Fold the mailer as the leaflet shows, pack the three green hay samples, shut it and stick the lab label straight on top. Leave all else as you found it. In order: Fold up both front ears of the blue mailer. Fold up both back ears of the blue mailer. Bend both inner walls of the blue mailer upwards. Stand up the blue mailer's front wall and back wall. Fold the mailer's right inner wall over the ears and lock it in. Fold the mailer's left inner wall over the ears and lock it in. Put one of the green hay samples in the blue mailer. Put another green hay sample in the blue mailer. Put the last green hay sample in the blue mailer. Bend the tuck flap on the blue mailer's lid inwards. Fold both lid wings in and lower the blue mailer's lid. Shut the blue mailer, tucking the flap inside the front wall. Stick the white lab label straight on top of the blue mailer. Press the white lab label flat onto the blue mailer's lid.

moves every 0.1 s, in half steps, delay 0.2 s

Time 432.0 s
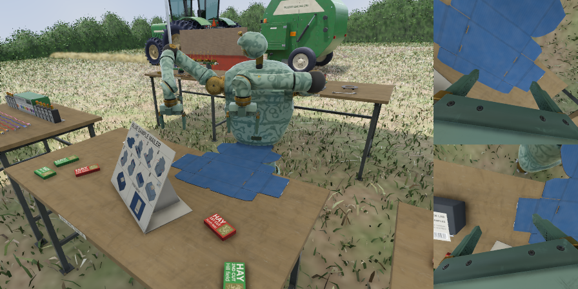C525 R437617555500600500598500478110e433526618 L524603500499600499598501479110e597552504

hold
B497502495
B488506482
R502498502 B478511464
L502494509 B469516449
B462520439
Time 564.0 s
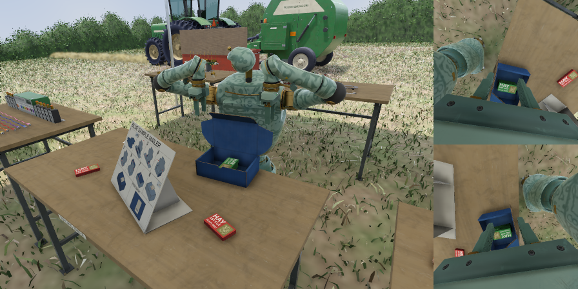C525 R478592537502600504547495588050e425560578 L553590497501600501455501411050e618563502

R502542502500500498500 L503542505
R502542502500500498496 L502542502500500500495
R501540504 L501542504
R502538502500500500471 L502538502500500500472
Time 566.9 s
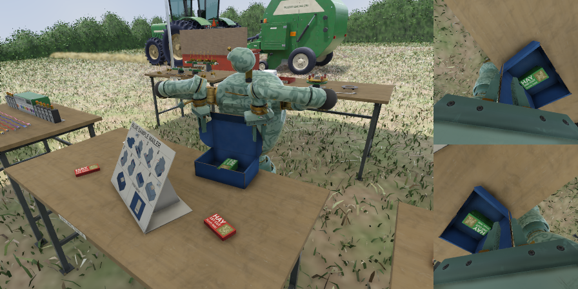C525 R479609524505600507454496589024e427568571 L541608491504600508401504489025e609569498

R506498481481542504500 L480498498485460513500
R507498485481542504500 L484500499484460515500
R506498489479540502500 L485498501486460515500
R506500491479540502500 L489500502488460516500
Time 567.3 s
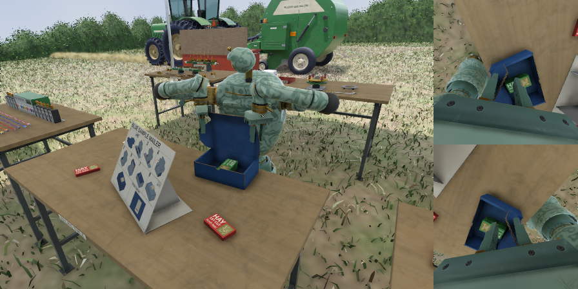C525 R479609520502600491486509599033e425570572 L537608488492600496411491456033e611573498

R506500493478540499500 L491500502488462518503
R505500495476538499500 L493500505488462520500
R505502497474538496500 L493502505487464522500
R505502497475536495500 L495504503489464524500e514536501
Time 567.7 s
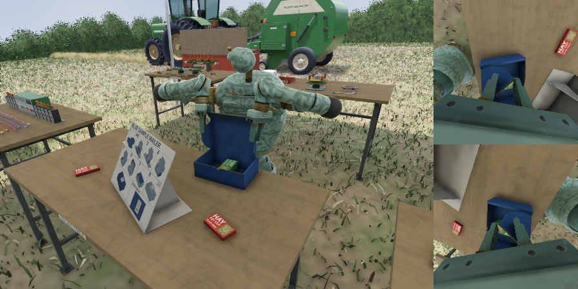C525 R479609518499597475515525596033e424573573 L536607488481597485429475434035e615578498

R504504499477534495500e498518498 L495504503491466525500
R504502501484522497500 L497504503495478515500
hold
R502500500498502500500 L498500502500498502500
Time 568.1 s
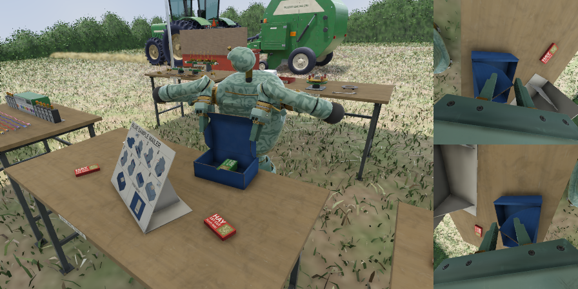C525 R480609517493591459539540583034e423576574 L535607488470591471453459421037e619584498

hold
hold
R502516500500502500500 L494516499500502500500
R500530498500504498503 L489530496502504500500
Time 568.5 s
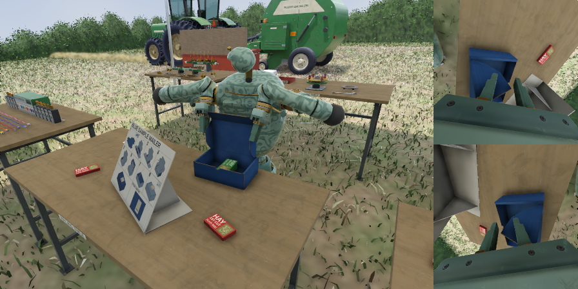C525 R480609517492590457542542580033e423577574 L535608488469590469457458420036e619585498

R491528484502504498500 L483530484504504499500
R484518470504502499500 L478520471505502497500
R481518463507500497500 L475518464505500495500
R480520461507500497500 L475520462
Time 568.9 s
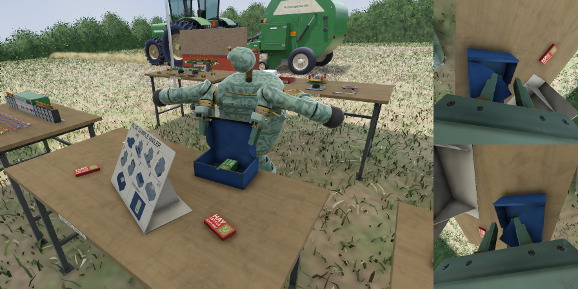C525 R480613517492590457544542579036e422580574 L533611487468590470456458421036e618588498

R480522461504502499500 L475524462503498497500
R479526463504502501500 L477526464503498497500
R481528465504500501500 L479530467503500497500
R483532466504500499500 L480532469503500497500
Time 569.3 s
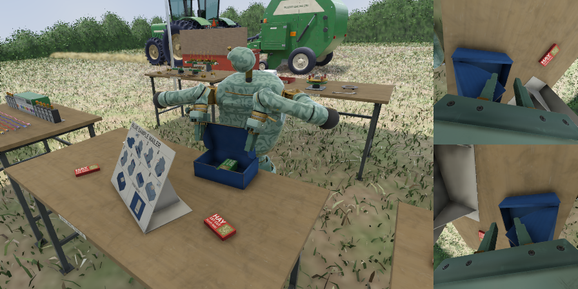C525 R475616508495592462546536581036e423582573 L528615478470592475454464419036e613589496

R484534468504500499500 L480536469503498497500
R486536470504500501500 L482538471503498497500
R488538471502500500500 L483540474501500496500
R487540473502500500500 L483540476501500496500
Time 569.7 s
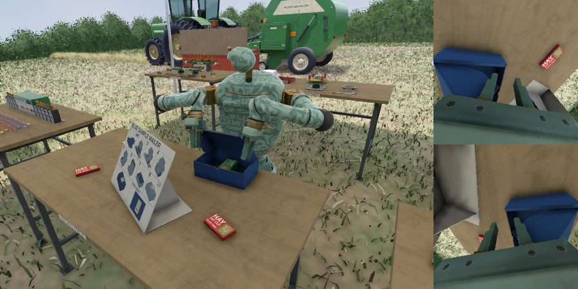C525 R471622501498594467547531583036e424586571 L524620471473594480453469417036e607591496

R489540475504500501500 L484540478501500496500
R490538479504500501500 L490534481503498497504
R495524487 L513494488
R499510496 L537446498501498496540
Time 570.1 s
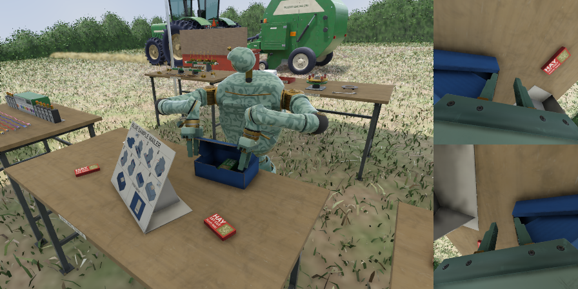C525 R468630495499595470547526584036e425590569 L521628465475595483452473416036e602594496

L535418520507498487500
L509418543513498476540
L483426558516498473500
L468436563516498475500
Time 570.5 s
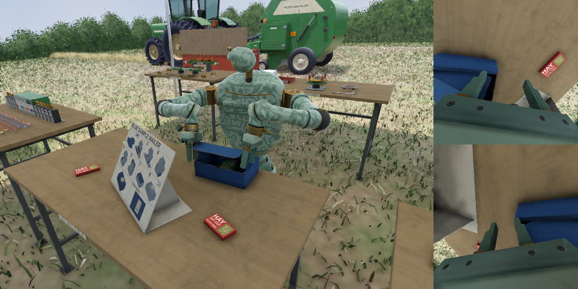C525 R467633494499596471547526584036e426592568 L526621465479597487452478415079e603587495

L446462560512500482500
L427486556506500489500
L417500554506500493500
L422502549503500497500
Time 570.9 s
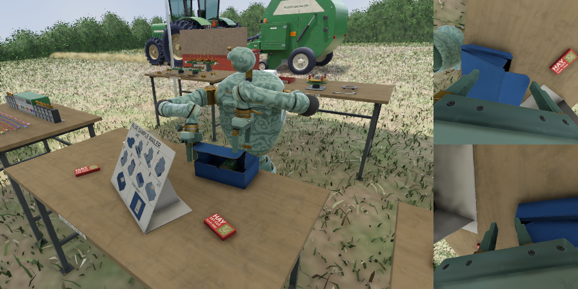C525 R467633494499596471547526584036e426592568 L519608478496600497451495413110e588573498

L452502531
L483500511500500500500
hold
L502500500
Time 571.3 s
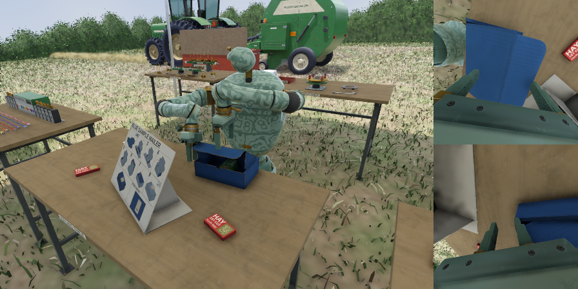C525 R467633494499596471547526584036e426591568 L504608487500600499451500413110e573571502

L502502500
L498516500500498500500
R501496504500500500510 L494530501
R504486521503500495500 L494536501
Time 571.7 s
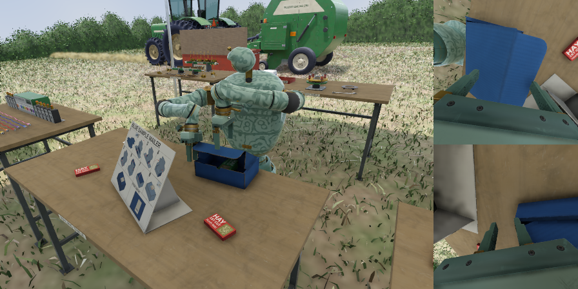C525 R467633494499596471547526584036e426592568 L504608487500600500451500413110e572571502

R507474544508500490531 L500530502
R522478570514500483500 L502516502
R539490586520498476520
R545502583520498474500
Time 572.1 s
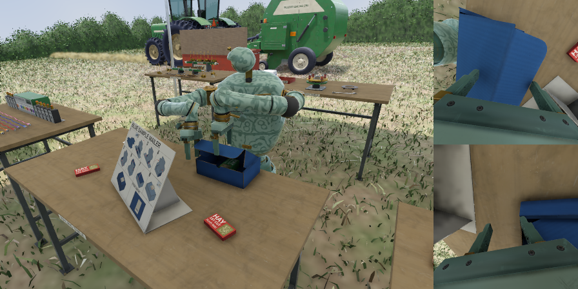C525 R467630498503596473548522585070e424591570 L503615487500600500451500413110e572576501

R547512576519498478500
R534524550516498485500
R515532514 L500506498
R506532501 L503514505
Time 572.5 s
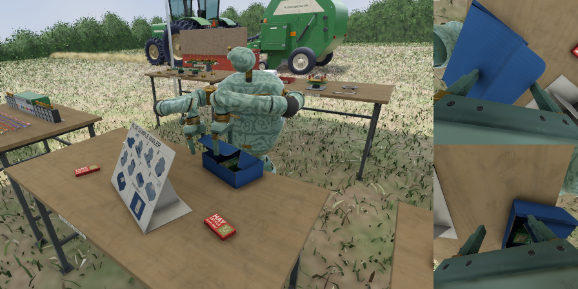C525 R476630515518597485550504586090e420594576 L503616487501600501449502414110e572576501

R504526501 L506526510
R502514500 L509532514
L510532519
L509530523
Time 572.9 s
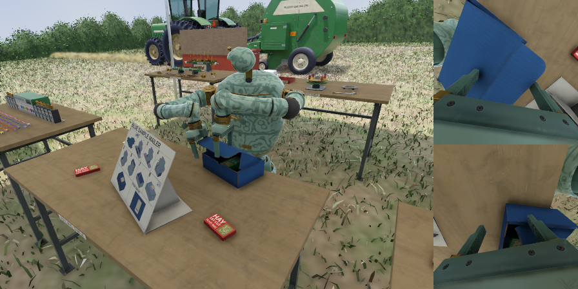C525 R478636516521597488550500587090e420598577 L503617487500600501451501413110e573578501

L511526525
L512522529
L515516526
L511510517
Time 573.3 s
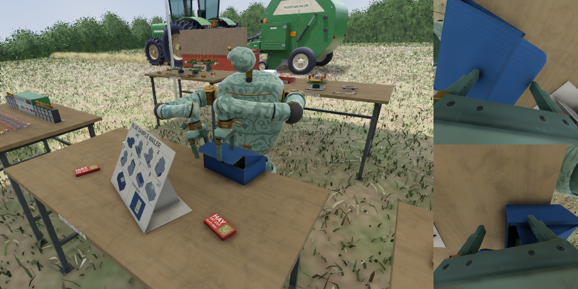C525 R478637517522597489550498587091e420599577 L506624492500600500451500413109e576582499

L503506507500500500494
L500508500
L499512496
L499516496
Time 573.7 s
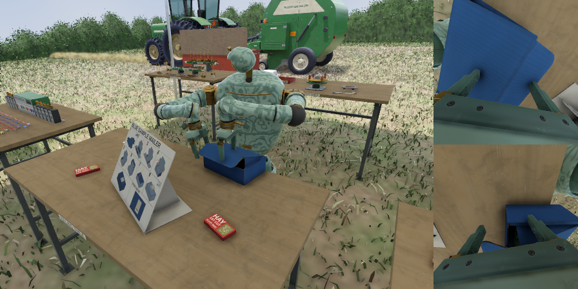C525 R478637517522597489550498587091e420599577 L508626495500600500451500413104e579585498

L499518496
L497520495
L497522493498500500503
L494524489
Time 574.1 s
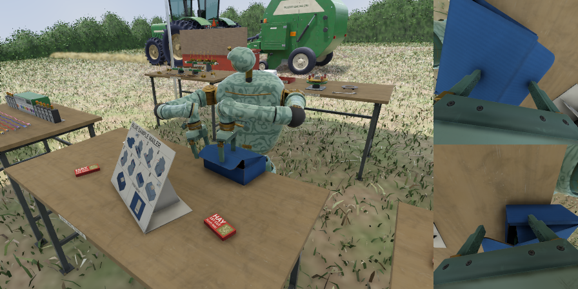C525 R478637517522597489550498586092e420599577 L507628495500600501452501413104e578586498

L495522487
L495518487496500501500
hold
hold
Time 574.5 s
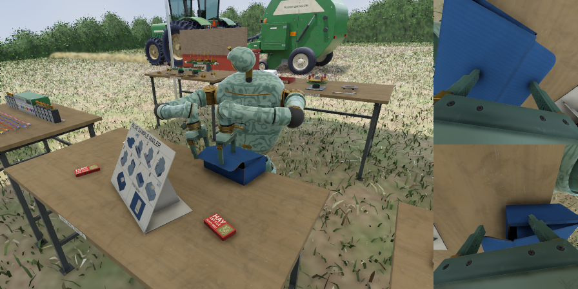C525 R477637517523597490552497585093e420599577 L507630494501600502451502413108e578587498

R505504497493494505506
hold
hold
R494500509 L501492494495502503500
R485496521 L504470499495504503500
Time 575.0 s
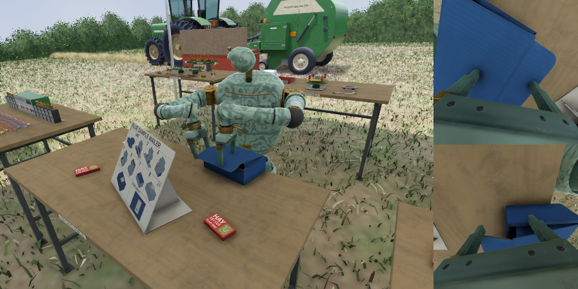C525 R477637517523597490552497585093e420599577 L507630494501600501451502413108e577587498

R489488532497504503500 L508446510498510502500
R501476541500512502500 L510428519498518500500
R517474543498516500500 L512424521500520500500
R528478541500518500500 L510424519500520500503
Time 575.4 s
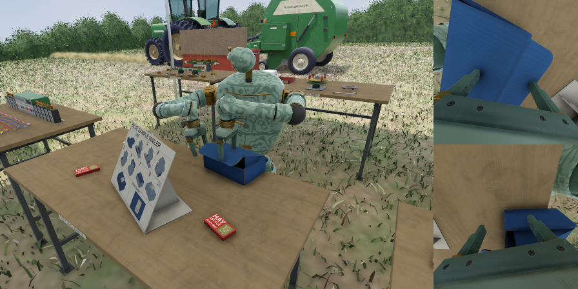C525 R475635522521597487553500585090e418598581 L508623495500600500446500416107e579583498

R537482539500518500500 L510424519500520500500
R541484537500514500500 L510430519500518500500
R543488536500512498500 L508456512500512500500
R541494529500512498500
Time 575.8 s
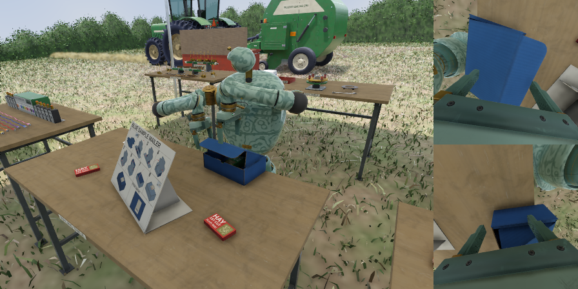C525 R482631530519597484564501577090e417597582 L510606499500600500434500425110e580571500

R535506510
R526516493502502500500 L500500500
R516514493
R505506497500500500500
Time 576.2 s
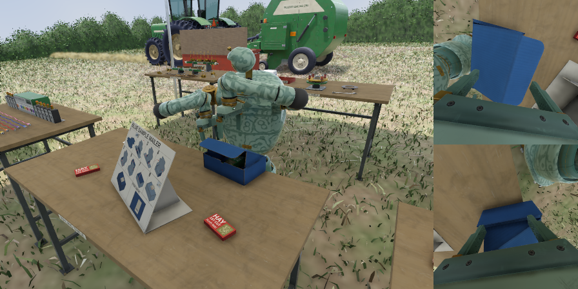C525 R490630534518597483569500573090e419598578 L511603500500600500431500427110e580567501

hold
hold
R504512501500502500500
R508524502
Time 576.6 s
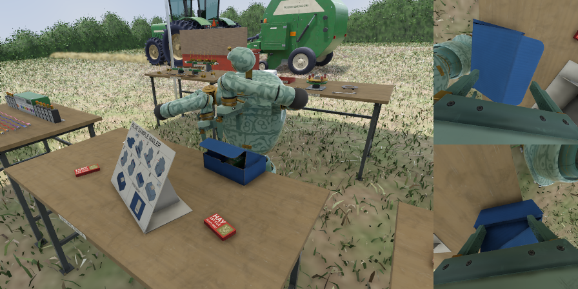C525 R491632533518597483569500573090e421599576 L510603500500600500431500427110e580567501

R506526501
R502520500e499506504
Le500510498
hold
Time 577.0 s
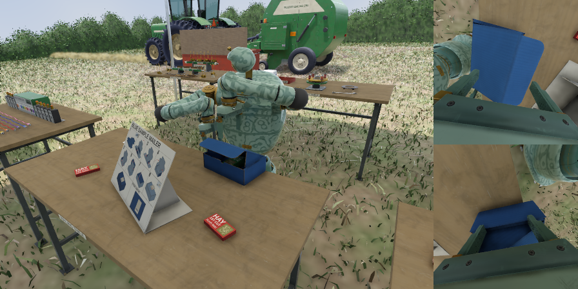C525 R492636533518597483569500572089e421602576 L510603500500600500431500427110e580567501

R500508500
hold
L500500498
R500510500500500500500 L496504489502496498500
R498510498502500500500 L491508477505492495500
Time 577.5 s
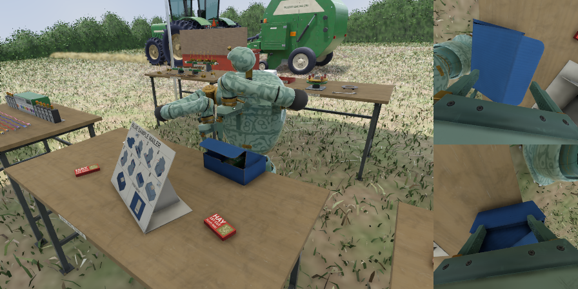C525 R492636533519597483569499572089e421601577 L510603500500600500431500427110e580568500

R494510490502496500500 L487512473507490495500
R486510479502490500500 L488512471507490495500
R482510471502488500500 L490512471507490495500
R482510471502488502500 L489510473505490495500
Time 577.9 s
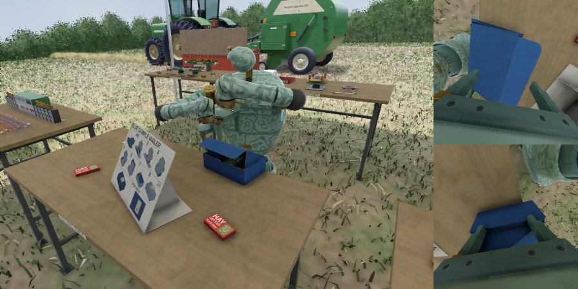C525 R491636533519597484568498573089e421601577 L509604496503600503435504424110e577568501

R484510472502488502500 L490512471505490495500
R484510470502488500500 L488512471505490495500
R482510471502488500500 L488512471507490495500
R482510471500490502500 L488510471507490495500
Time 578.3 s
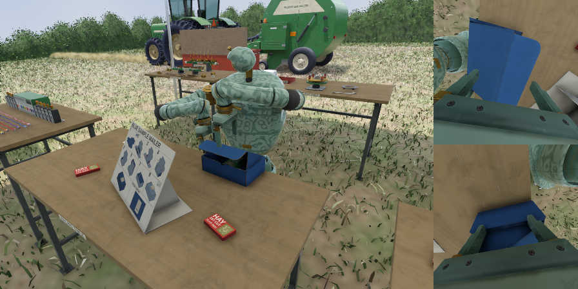C525 R488636527520597486561499579089e421600577 L507607490506599509441511420110e572569503

R484510472502490502500 L488512471505490495500
R483510474502490500500 L489510473505492495500
R489510483500494500500 L493506484
hold
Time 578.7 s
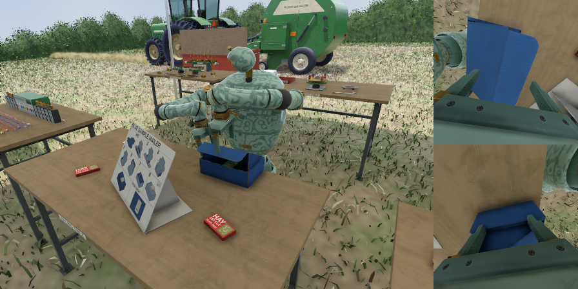C525 R485636521522597488554498584089e421599576 L504609484509599515448517416110e564569507

R498510498502500502500
hold
hold
hold
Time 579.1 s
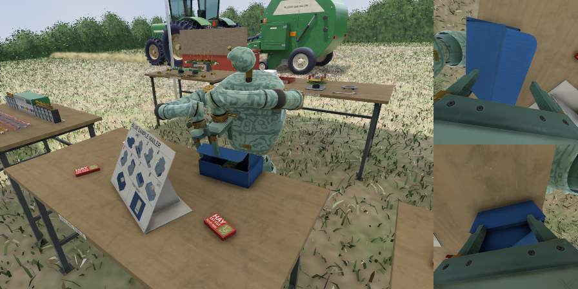C525 R483636519522597488551498586089e421599575 L504610482510598516450519416110e560569509

hold
L498500498
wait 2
L500502498
hold
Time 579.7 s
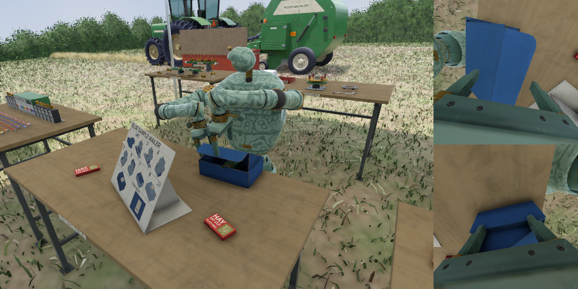C525 R483636519522597489551498586089e421599575 L503610482510598516449519416110e559569509

hold
R498512498 L502518502
L503534505
L503540505
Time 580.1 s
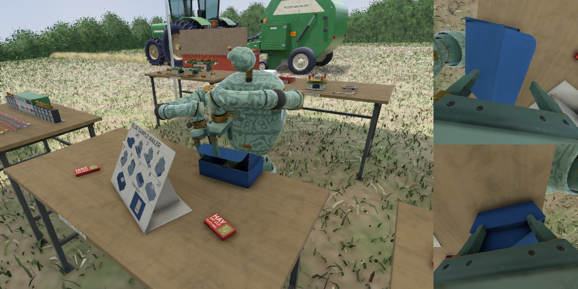C525 R483636519522597489551498586089e421599575 L504610482510598516449519416110e560570509

L503534505
L507522514
L513508523
L517496526
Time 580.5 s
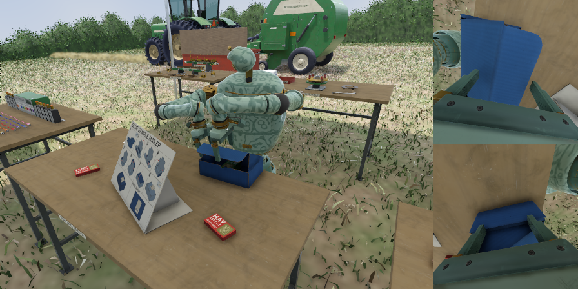C525 R483636519522597489551498586089e421599575 L504618483510598516450519416110e563574506

L515488524
L506480511
L498470498
L494462490
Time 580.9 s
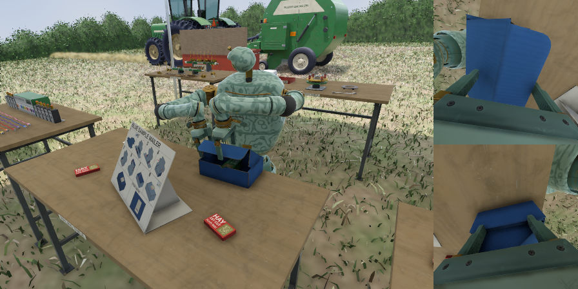C525 R483636519522597489551498586089e421599575 L507618488509598516450518416110e570575502

L494460489
L499462494495498503500
L504470501489498506500
L514492513479500512500
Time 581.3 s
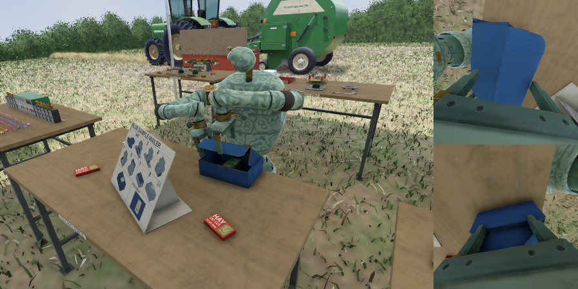C525 R483636519522597488551498586089e421599575 L507610487510598516450519416110e567569505

L520510521474500515500
L515510514483500511500
L505504505
hold
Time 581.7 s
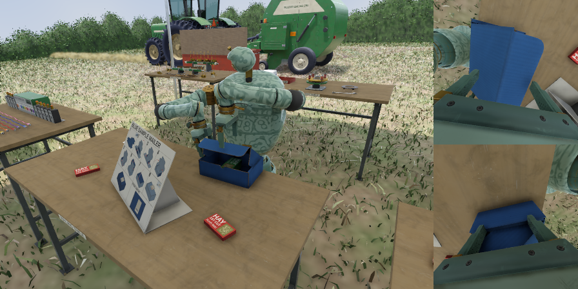C525 R483636519522597488551498586089e421599575 L509607490502600502449503414110e577570501

hold
L502522500
L503544505
L505548507
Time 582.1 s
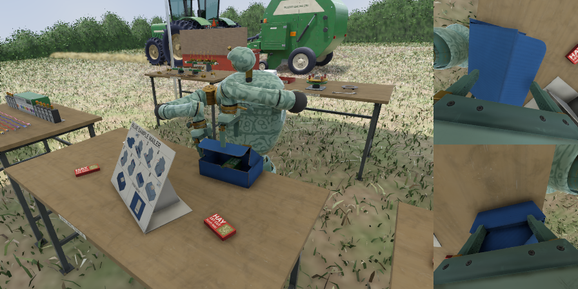C525 R483636519522597488551498586089e421599575 L510608490500600500449500414110e579571500

L506542510
L509536514
L512534519e514534493
L515530524
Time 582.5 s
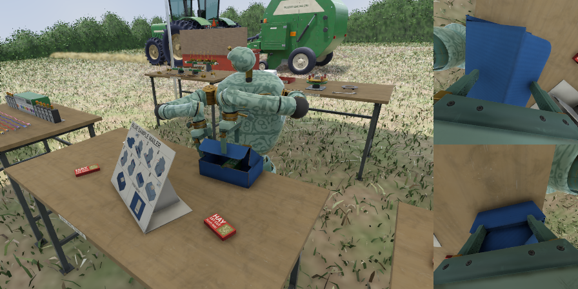C525 R483636519522597488551498586089e421599575 L511617492500600499449500414110e581577498

L515526526
L511514517
L503506507502500500497
L500508500
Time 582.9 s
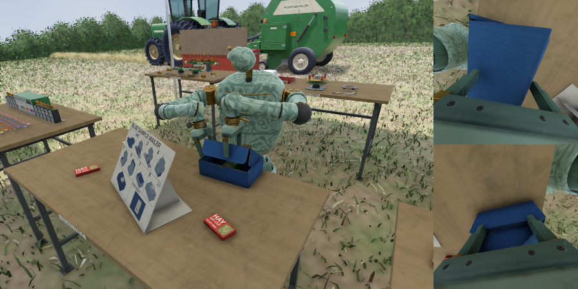C525 R483636519522597489551498586089e421599575 L514623496500600499449499414110e585583497

L498514498502502498496
L498518498
L497518497
L497518497
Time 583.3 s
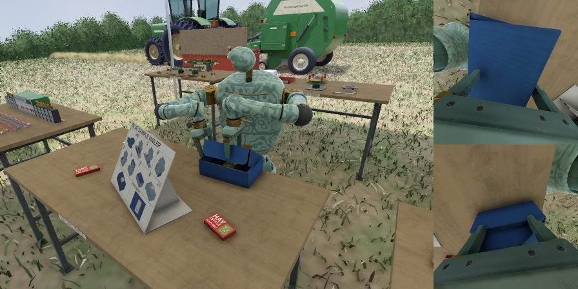C525 R483636519522597489551498586089e421599575 L514625497500600499449499414105e585584497

L498516498
L498516500
L500520500500500500497
L500518500
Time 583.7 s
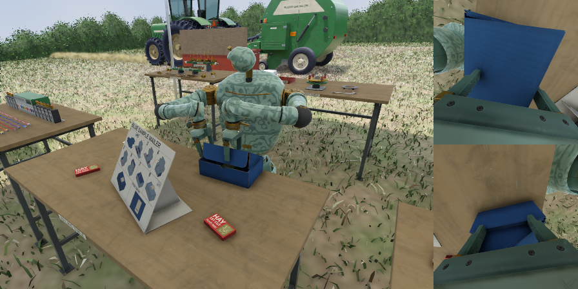C525 R483636519522597489551499586089e421599575 L514628496500600500449500414105e585586497

hold
hold
hold
hold
L495514495
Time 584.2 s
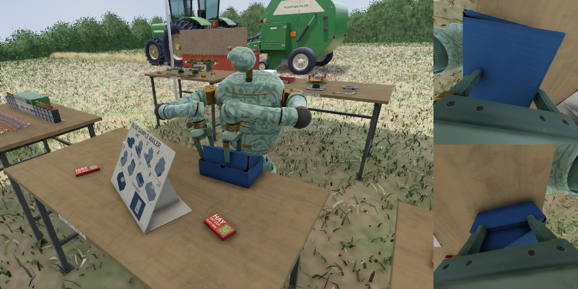C525 R483636519522597488551499586089e421599575 L514629496501600501449501414103e585587497

L494518490498500502505
L492518488
L492518488496500501503
L492516488
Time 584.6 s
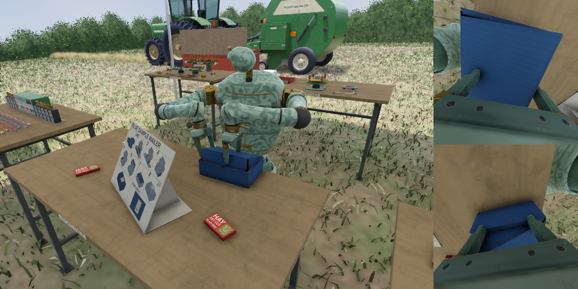C525 R483636519522597489551499586089e421599575 L513630496501600502449502414106e584587497

L492518488
L494518490
L494518490
L494518490
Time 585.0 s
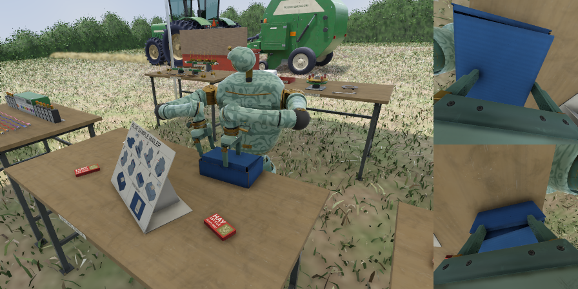C525 R483636519522597488551499586089e421599575 L512633494501600501449502414110e583589497

L496518491
L495512493
hold
hold
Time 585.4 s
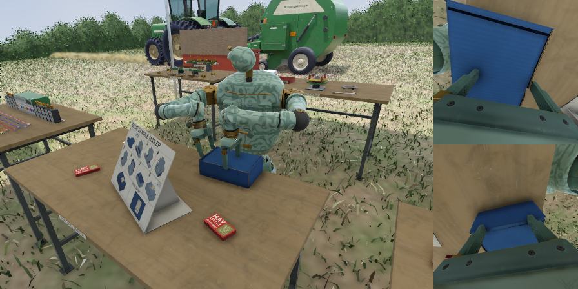C525 R483636519522597488551499586089e421599575 L512635493501600501449502414110e583590497

R496494501500500502500 L497494493
R492472507498502502500 L497474495
R483440515498502502500 L498446498
R468422524495498503470 L505430497497500503482
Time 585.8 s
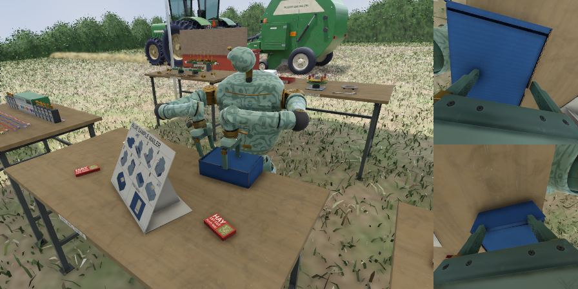C525 R483635519522597488552499586090e421598575 L512635493501600501449502414109e582590497

R442446532483480511500 L540446478496504511500
R418478540468464516460 L577468457496508518464
R411492544461456520470 L597478449495508522500
R408494546458454522460 L600476452495508522482
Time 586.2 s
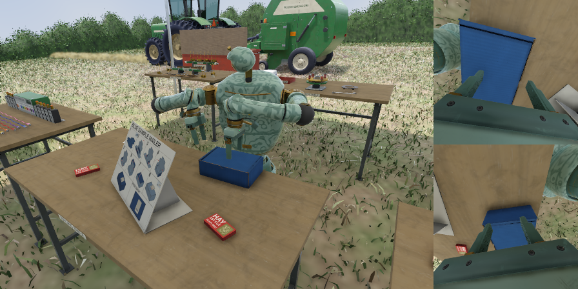C525 R473623524518596481544510589049e417591582 L517623490496600498447496415078e587583497

R408494546459454520470 L598478454495510522500
R410494546459454518500 L598480452495510522481
R415494545459454512500 L598478452496510520500
R418492546456454503500 L598476452494510519482
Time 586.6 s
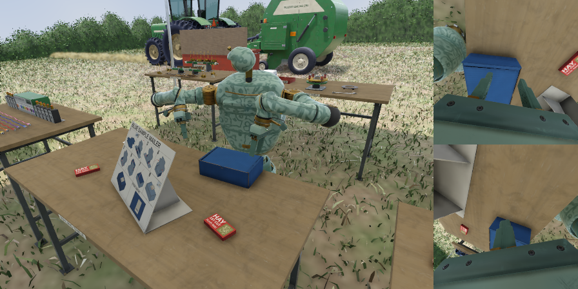C525 R453622534516589457509543590000e408591613 L538618479479598496443484419041e614586497

R417490545456454497500 L596476451493508521500
R419488544456456497500e542474599 L596478453496508520481
R419488542456458497500e531496564 L594480453496508520500
R423488543456458495500 L589480456496508520500
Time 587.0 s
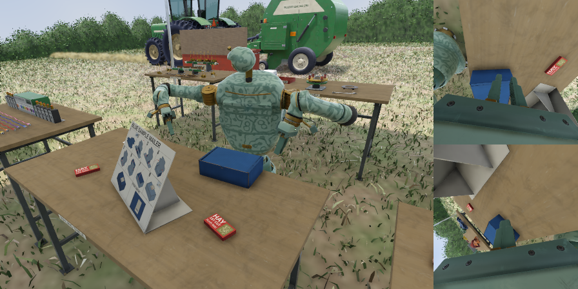C525 R437620542530574440483566573000e414584647 L557614470465594493441473424019e636588505

R448490532468470497500 L562484470495506513500
R479494514486486499500 L525494487
L505500497500500500500
hold
